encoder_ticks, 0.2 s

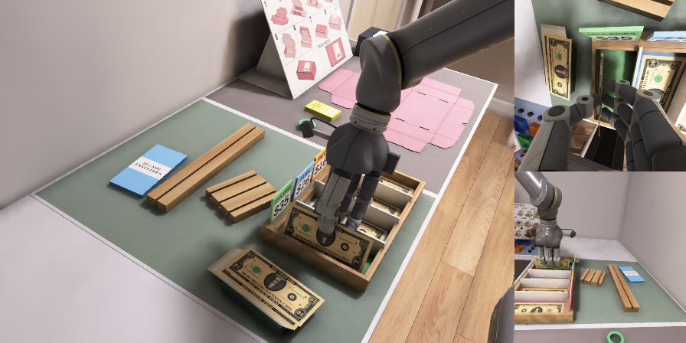R joints 17 8 -4 126 6 64 41, 445 -57 77, 3 32 -95, -8 -94 -33, 0, tips 0 -11 175, 30 11 178, 0 12 178, -30 11 178. Torso joints 599. Camera 330 522 602, 33 -73 -60, -87 -48 10
2245,2140,2001,3478,2117,2772,2515,0,0,-11,175,30,11,178,0,12,178,-30,11,178,599

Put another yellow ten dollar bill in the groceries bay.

2245,2140,2001,3478,2117,2772,2515,3,0,-20,176,30,17,178,0,17,178,-30,17,178,599
